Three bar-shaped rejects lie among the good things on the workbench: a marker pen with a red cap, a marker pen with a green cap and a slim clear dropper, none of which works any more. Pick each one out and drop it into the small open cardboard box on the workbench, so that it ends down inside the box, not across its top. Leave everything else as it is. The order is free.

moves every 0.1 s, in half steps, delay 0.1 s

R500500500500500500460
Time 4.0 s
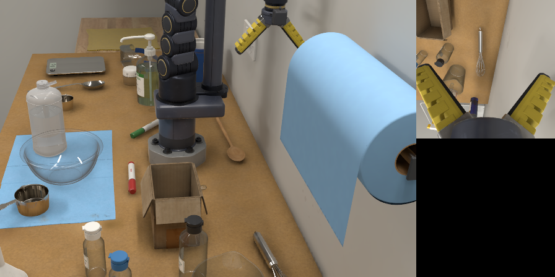C528 R535585500500600499599500516088e508523539

R484514505503500500460
R455538514510502500460
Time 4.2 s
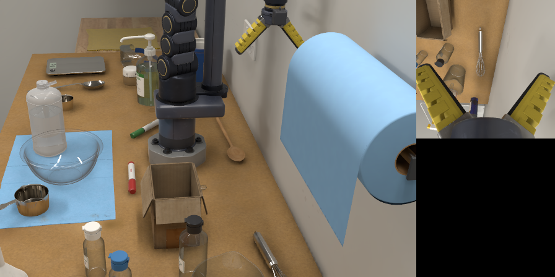C528 R534586501500600500599500516072e507523539

R435558522514504498460
R424568526517502497500
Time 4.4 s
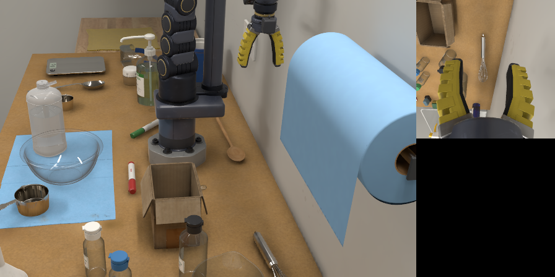C528 R526593503501600506599498514036e501524538

R421572527517502500500
R421574527519504501500
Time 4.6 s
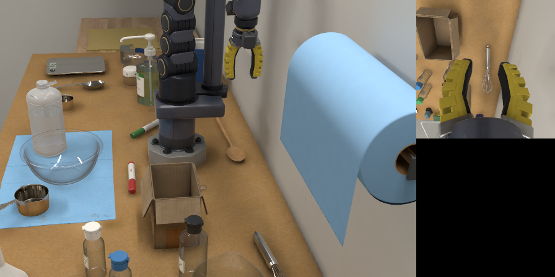C528 R518601506501599512599497514034e495527536

R423574523517504500500
R425576525517504500500
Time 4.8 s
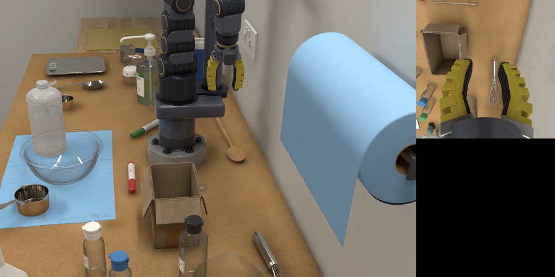C528 R509609509502598519599496512034e490530533

R424576526519502501500
R424574526519502501500
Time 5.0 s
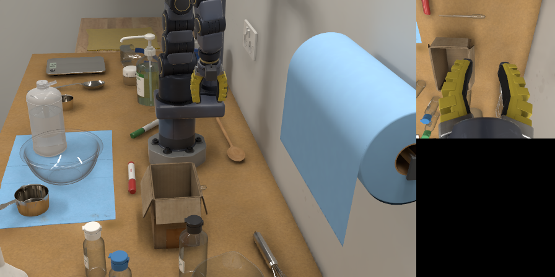C528 R500618511502597526599496510034e485534528

R424574526517502500500
R425574525516500499500
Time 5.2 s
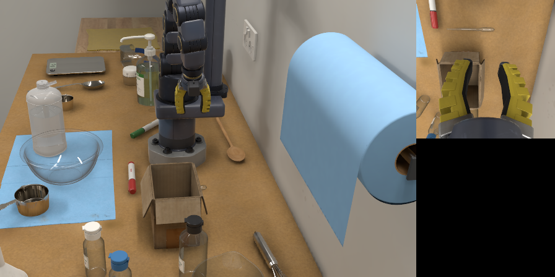C528 R492626514502595533599495509034e479539524

R424576526514498501500
R427576526513498502500
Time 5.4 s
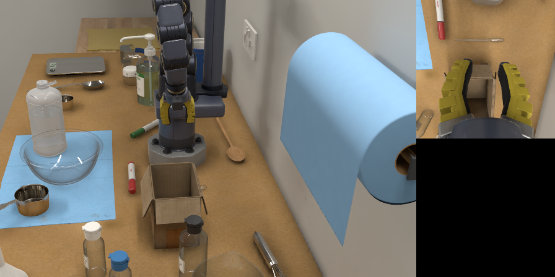C528 R483635517502592538599494509034e474545519

R430578525512498501500
R430580525510498503500
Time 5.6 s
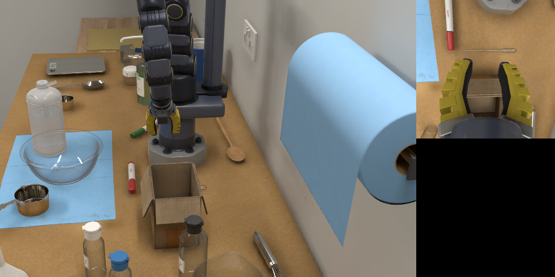C528 R475644520501590543599494510034e469552513

R432582525509496504500
R437586526508494503500
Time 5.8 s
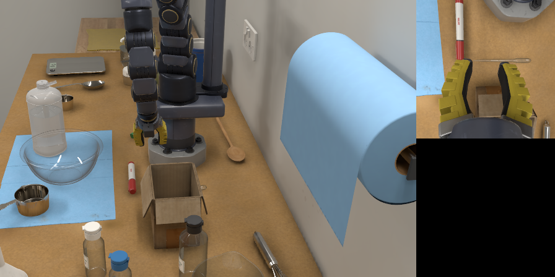C528 R468653523500589546599495511034e464561507

R446582523508494503500
R458572517505496504500
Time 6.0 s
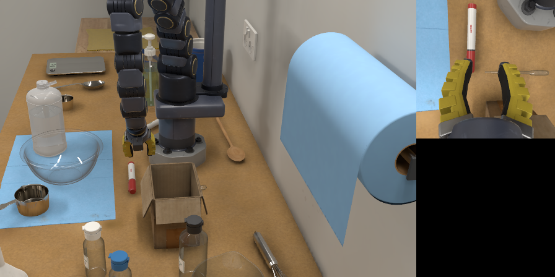C528 R463661525498588548599495513034e462566504

R475548511502496504500
R491520506
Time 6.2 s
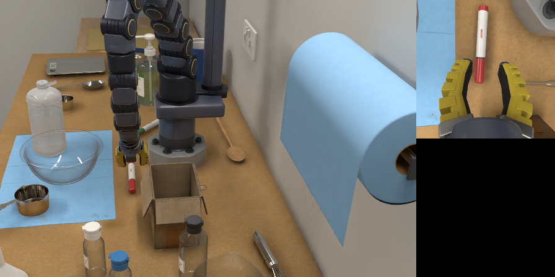C528 R458669527496587550599496514034e459577499

R497502500
hold
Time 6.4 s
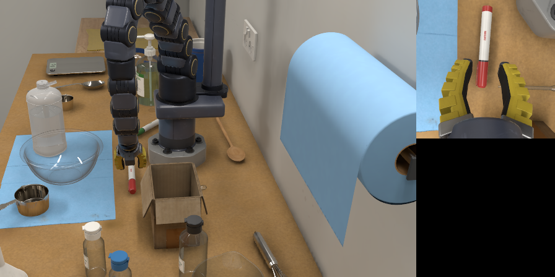C528 R458669527496587550599497515034e459577499

hold
R500518503
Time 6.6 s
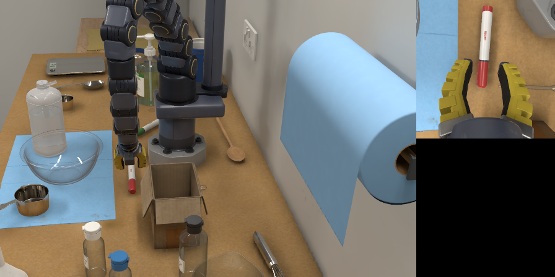C528 R458669527496587550599497515034e459577499

R500544510
R499556514
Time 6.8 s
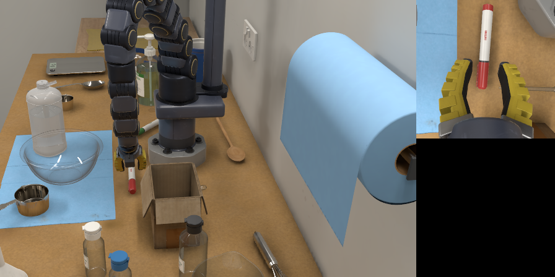C528 R458674528496587550599496515034e459582497

R499554514500498500500
R501542508
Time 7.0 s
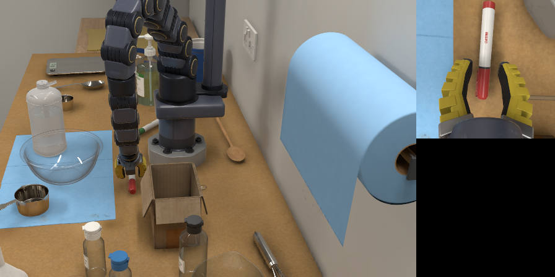C528 R458679529496587550599496515034e460586495

R499524504
R499512502
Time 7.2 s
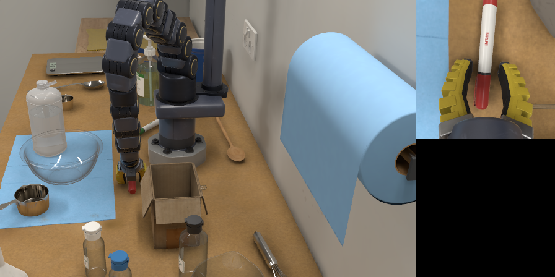C528 R458683530495587550599496516034e460593493

R500506500
hold
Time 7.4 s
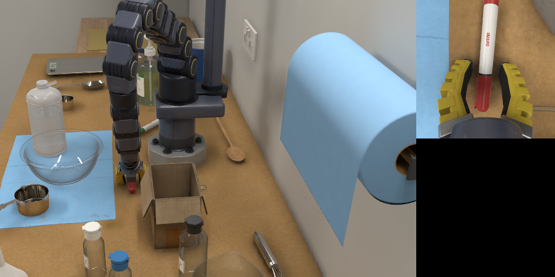C528 R458683530495587550599497516034e460593493

hold
R500502500
R500498500501500498473
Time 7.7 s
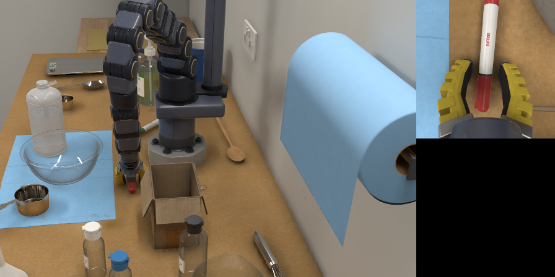C528 R458683530495587550599497516033e460593493

hold
hold
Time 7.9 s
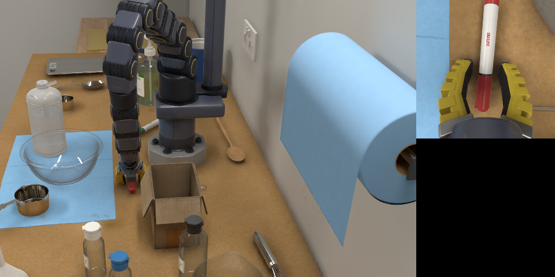C528 R458683530495586550599497516028e460593493

hold
hold
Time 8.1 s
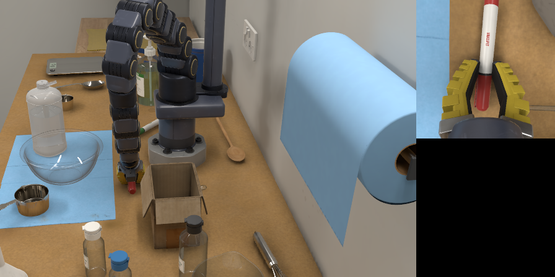C528 R458683530495586550599496516014e460592493

hold
R502478494496498495497
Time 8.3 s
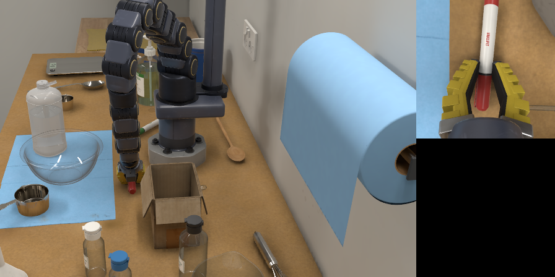C528 R458683530495586550599496516014e460592493

R501448486493496490497
R500420476488494486497
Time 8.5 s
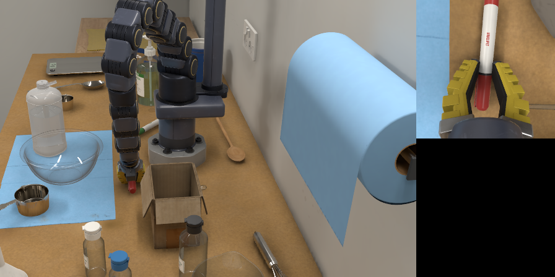C528 R458679529497587549598494517014e458585496

R505400469484492481500
R514392463481492479500
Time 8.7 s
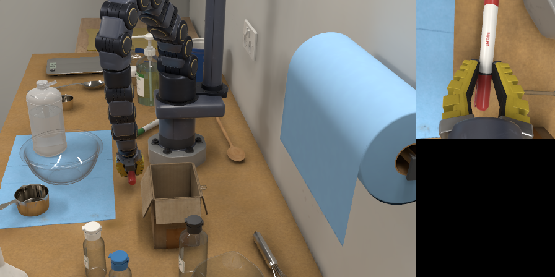C528 R458670526501590544598490520013e454572504

R521392461478490479500
R526396457474490478500
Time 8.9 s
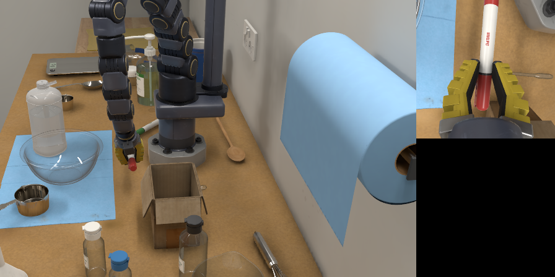C528 R460657522507593537596484524013e451560515

R530400452473488480500e479430596
R536406447470486480500e486448584
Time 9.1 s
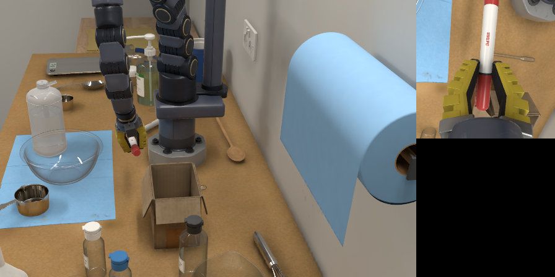C528 R462646517513595527593479529013e449552526

R542416439465484480500
R548432431463482480500
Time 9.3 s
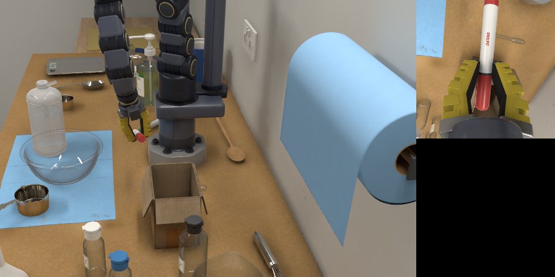C528 R465638513517597519591477535013e449549530

R553452427461482482500
R557478425461482482500
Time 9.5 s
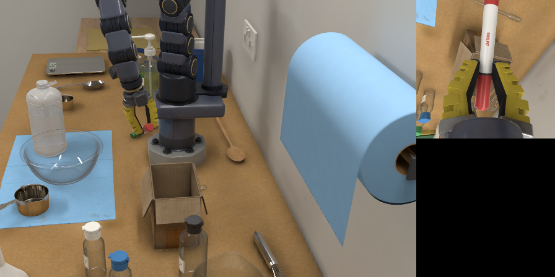C528 R472629503525597503585477547013e449547536

R559500426463480483500
R557518432465482487500
